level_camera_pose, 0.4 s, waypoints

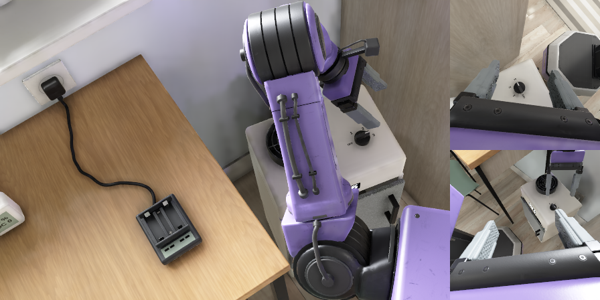R 317 815 479, -78 62 7, 6 -4 100, 94. L 147 989 624, 61 77 -18, -28 0 -96, 80. Camera 1685, -13 87 48, 99 15 0
R579704370422562507506496600094 L537747406561577482472500404080

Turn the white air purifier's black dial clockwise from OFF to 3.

done
